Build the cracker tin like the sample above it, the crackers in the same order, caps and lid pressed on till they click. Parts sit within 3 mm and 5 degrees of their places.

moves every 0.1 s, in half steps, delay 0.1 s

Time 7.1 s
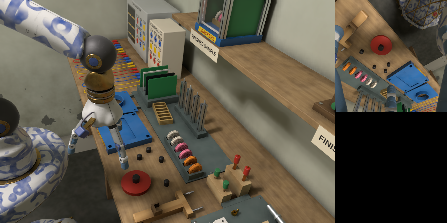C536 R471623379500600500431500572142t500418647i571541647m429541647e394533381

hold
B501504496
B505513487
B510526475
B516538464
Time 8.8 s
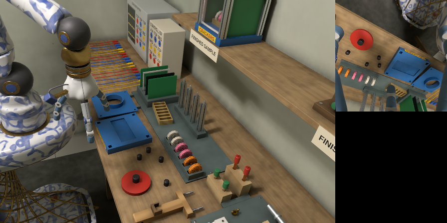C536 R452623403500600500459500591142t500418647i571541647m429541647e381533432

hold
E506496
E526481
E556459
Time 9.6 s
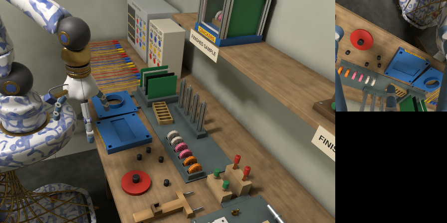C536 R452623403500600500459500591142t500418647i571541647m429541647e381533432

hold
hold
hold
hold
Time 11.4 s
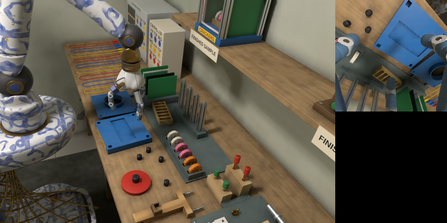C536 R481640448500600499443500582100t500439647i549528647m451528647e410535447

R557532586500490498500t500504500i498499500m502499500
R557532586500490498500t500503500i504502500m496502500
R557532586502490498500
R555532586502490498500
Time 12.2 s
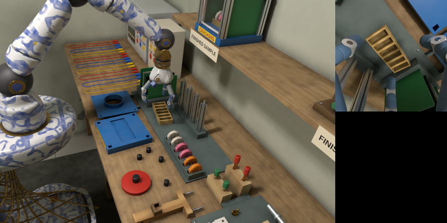C536 R505656486499600499431500573095t500444647i548528647m452528647e435553469

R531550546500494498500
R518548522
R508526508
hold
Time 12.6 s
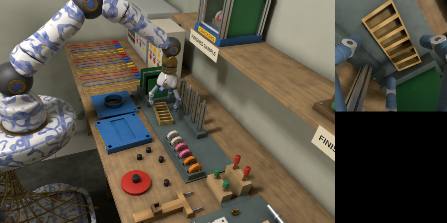C536 R511667495499600499429500570095t500444647i548528647m452528647e443563475

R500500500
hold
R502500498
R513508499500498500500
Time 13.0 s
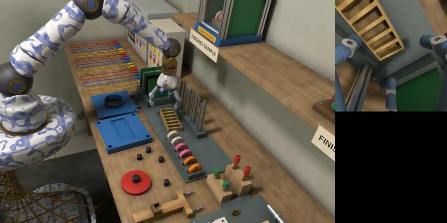C536 R511667495500600500429500570095t500444647i548528647m452528647e444564475

R522520501
R524528501500498500500
R521530498
R513532499502498498500
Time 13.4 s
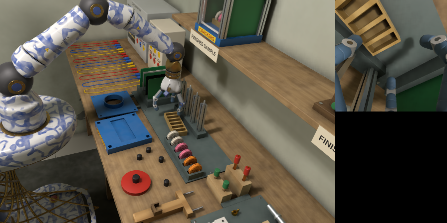C536 R516671495500600500428500569095t500444647i548528647m452528647e447568476

R502530500
R496524501
R498522500
hold
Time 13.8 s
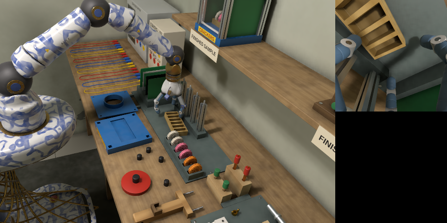C536 R517674495503600499427503569096t500443646i548528647m452528647e449570476

Rm499500500
R498516498t500505500i498499500m502498500
R498498498i496498500m504497500
R498480500t500510500i489494499m511493499
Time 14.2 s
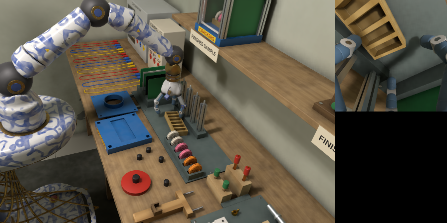C536 R517674495503600498427503569095t500444646i547527647m452528646e448570477

R498460500503502505500t500515499i482490498m518489498
R497450497502504502500t500499500i502501500m498501500
R485456493502516502500
R472462488502532502500
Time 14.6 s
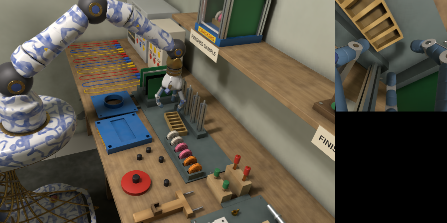C536 R516666495501600500429501571075t500452646i539522646m462523646e447567475

R459474483504550501500e463464502
R453488479504564501500
R461498483502570502500
R475504490502570502500
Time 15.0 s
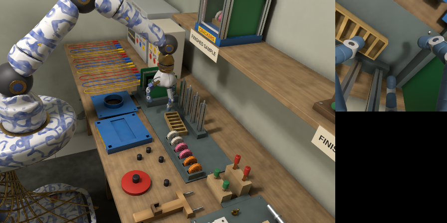C536 R507661491501600503464498593089t500448646i545526646m455526646e439559474

R498514502502568502500
R518520510502564502500
R524530513500548502500
R520534513500532502500
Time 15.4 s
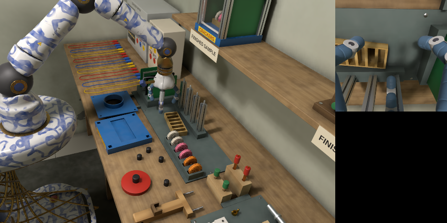C536 R508665492500600503513497599089t500448646i545526646m455526646e438560478

R511522507500516500500
hold
hold
hold
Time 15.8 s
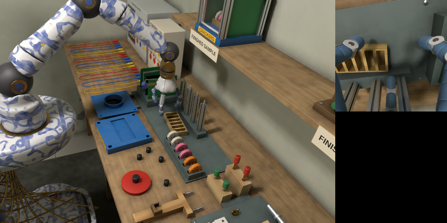C536 R510669493500600503524497597089t500448646i545526646m455526646e441565480

R493506478500500498500t500498500i502501500m498501500
R490510455501498496500
R513508441499498494500e506492483
R539506437500498492500e521506480
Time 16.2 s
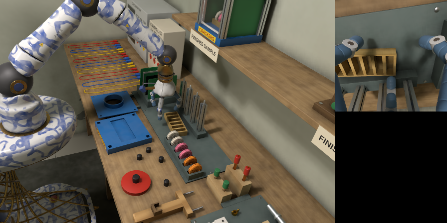C536 R509670486502600504523496597092t500446646i547527646m453527646e441563478

R545506446
R535506463499498496500
R518506482
hold
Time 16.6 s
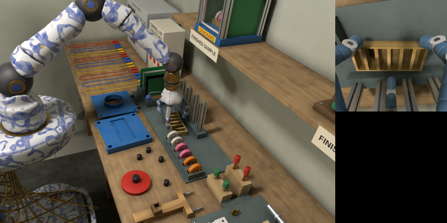C536 R517672476506600503521496598092t500446646i547527646m453527646e445565474

R500498498
hold
R500500500
hold
R502506500
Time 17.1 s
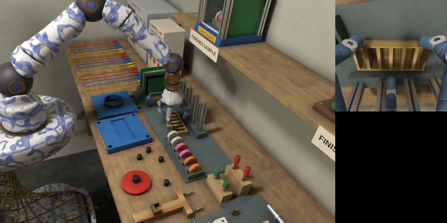C536 R518672476506600503521496598092t500446646i547527646m453527646e446565473

R502516500500502500500
R502520502
R500518502
R500512500500500502500
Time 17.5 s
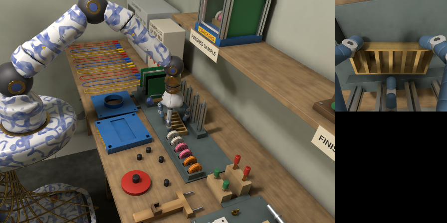C536 R518675476506600503522496597092t500446646i547527646m453527646e447567474

R500506498499500504500
R498502500499500504500
R498500500499500504500
R498498500497500503500
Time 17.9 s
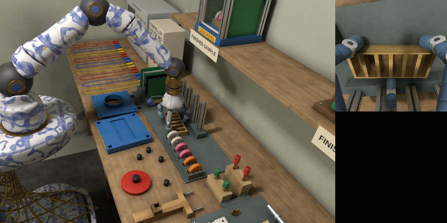C536 R518677476504600502522497597092t500446646i547527646m453527646e448568474

R498500500497500503500
R498500500499500504500
R498500498499500504500
hold
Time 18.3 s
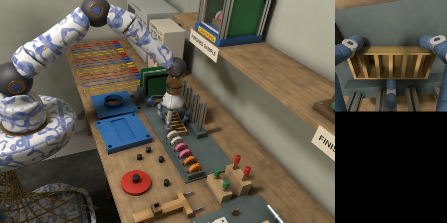C536 R517677476501600501522499597093t500446646i547527646m453527646e449569475

hold
Rt500503500i497499500m503498500
Rt500506500i495497500m505497500
hold
Rt500505500i496497500m505497500
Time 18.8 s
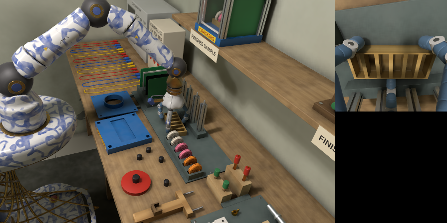C536 R517677476500600501522499597088t500449646i545526646m455526646e449570475

Rt500505500i496498500m504497500
Rt500505500i496498500m504497500
Rt500499500i496498500m500500501
Ri496498500
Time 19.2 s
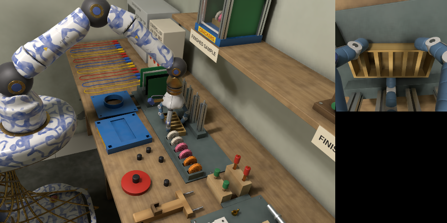C536 R517677476500600501522499597078t500454646i541523647m458524646e449570475

Ri495498500
Ri495498500m500500499
Rt500504500m505497499
Rt500511499i489494498m513492498
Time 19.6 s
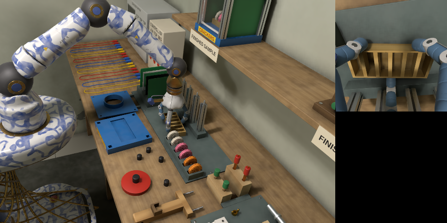C536 R517677476500600501522499597078t500452646i537521647m457525647e449570475

Rt500517498i482490495m521488496
Rt500515497i482490494m521488495
Rt500516496i481493494m526485493
Rt500513497i484499496
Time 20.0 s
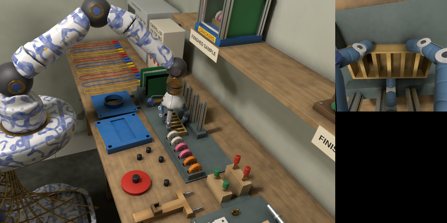C536 R517677476500600501522499597064t500462646i531512645m458524647e449570475

Ri485502497m524484494
Rt500510498i484504497
hold
R500494500
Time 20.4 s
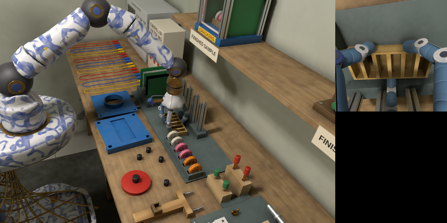C536 R517677476500600501522499597061t500465645i529511644m458525647e449570475

R498476500i484504497m525483494
R494458499
R485454495500498502500
R480460489i485504496
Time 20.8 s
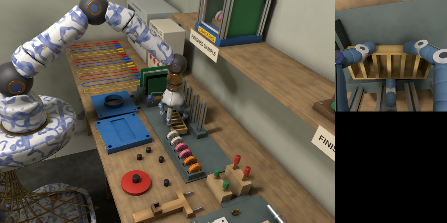C536 R517672476500600501522499597061t500465645i528513645m456524647e447567474

R471464485500496500500t500509497i487495495m527486493
R459466483500494500500
R440466476500494502500e453452492
R422464472500492502500i486500496m526484494
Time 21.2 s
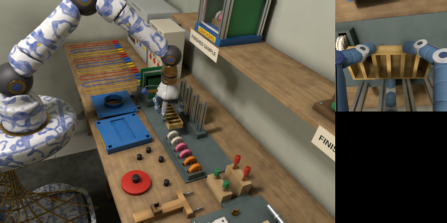C536 R510664473500600501519499598060t500466645i528510644m457525647e441558471

R410470472498490502500
R405482469498490502500i485502497m524483494
R402492470500490502500
R400500472500490502500
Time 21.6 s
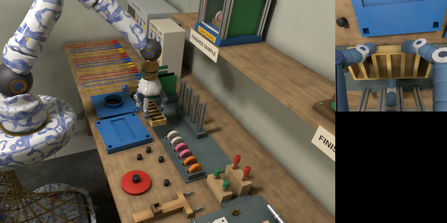C536 R491658466500600500512500599060t500466645i528509644m457525647e426546466

R406512473499492504500i485503496m525483494
R417524477499494504500
R442534483498494502500
R469536491
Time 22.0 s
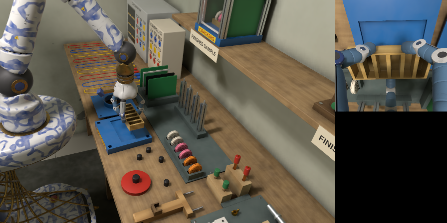C536 R471660461499600500506500600060t500466645i527510644m456524647e415539459

R488524497i486504497m525483494
R498508500
hold
hold
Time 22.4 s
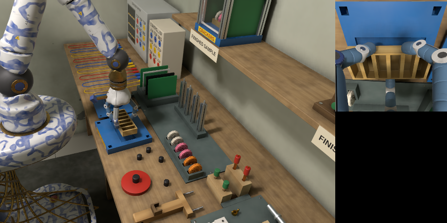C536 R466666459499600499505501600060t500466645i527511644m455524647e416539460

R498508502505500497500
R496518501508502493500
R494520501510502492500
R496518501508502492500
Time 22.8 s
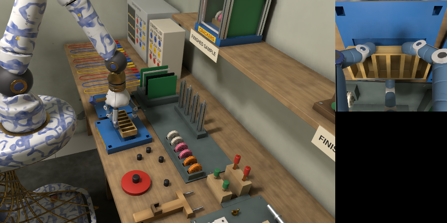C536 R466668460502600502505498600060t500466645i526511644m455524647e417539459

R496516499505500495500
R496514499502500498500i486504497
R499510496
R497504493
